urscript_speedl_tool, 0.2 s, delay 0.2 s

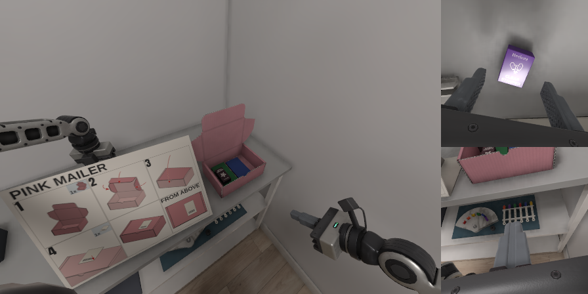R 229 453 193, -51 57 65, 79 0 62, 0. L -451 462 378, 0 100 0, 97 0 23, 74. Base. Head 10 42. Camera 544, 0 67 74, 100 0 0

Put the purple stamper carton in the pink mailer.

speedl(in_tool([0.000, 0.000, 0.000, 0.00, 0.00, 0.00]), a=5) # right
rq_move(255) # right
speedl(in_tool([0.003, 0.005, 0.096, 0.00, -0.01, 0.13]), a=5) # left
rq_move(84) # left
set_base([0.000, 0.000, 0.00])
set_head([0.00, 0.00])
